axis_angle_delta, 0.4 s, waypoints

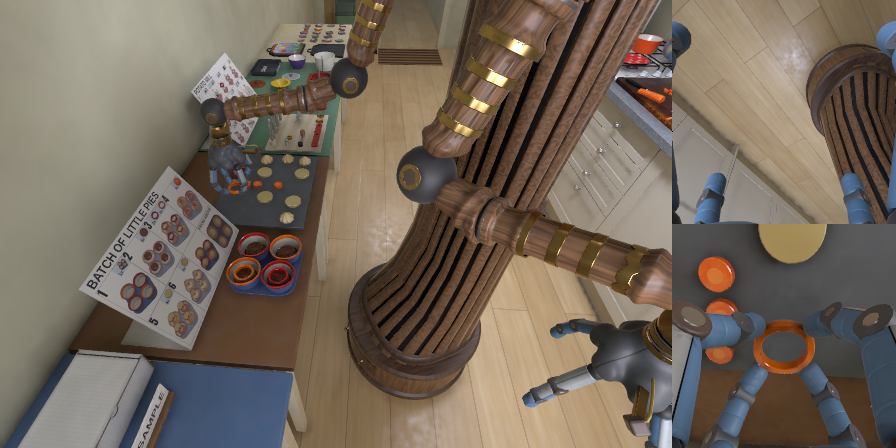R 609 -394 69, 0 0 -100, 91 42 0, 54, tips 0 -36 178, 37 0 179, 0 37 179, -37 0 178. L 110 589 223, 0 0 -100, 97 -25 0, 195, tips 0 110 179, 110 0 179, 0 -110 179, -110 0 179. Base. Camera 580 623 841, -23 -66 -72, -94 34 -1

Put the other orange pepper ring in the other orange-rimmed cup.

right position: -2.5 8.1 2.5; rotation: 0.03 0.05 1.00 5.9; gripper: 3.8; thumb: 0.0 0.4 -0.1; index: -0.7 0.0 -0.2; middle: 0.0 -0.7 -0.2; ring: 0.6 0.0 -0.2
left position: 0.0 0.1 0.0; rotation: -0.13 -0.36 -0.92 0.8
base: 0.0 0.1 0.0
